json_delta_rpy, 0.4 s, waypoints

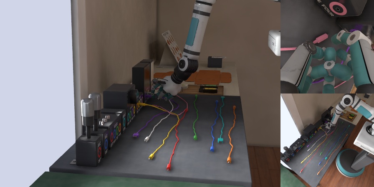R 659 -38 43, 57 -37 -73, -33 -92 21, 18, tips 0 5 132, 25 -9 146, 16 22 146, 14 -12 115, 22 7 88. Base. Camera 359 1984 519, 19 -96 -21, -98 -19 0

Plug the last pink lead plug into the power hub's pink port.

{"arm": {"grip": 0.22, "thumb": {"thumb_x": 0.0, "thumb_y": 22.7, "thumb_z": -30.3}, "index": {"index_x": 0.6, "index_y": 0.4, "index_z": -0.1}, "middle": {"middle_x": 0.6, "middle_y": 0.0, "middle_z": -0.1}, "ring": {"ring_x": -1.3, "ring_y": -5.6, "ring_z": -19.8}, "little": {"little_x": -2.2, "little_y": -1.2, "little_z": 4.8}}}
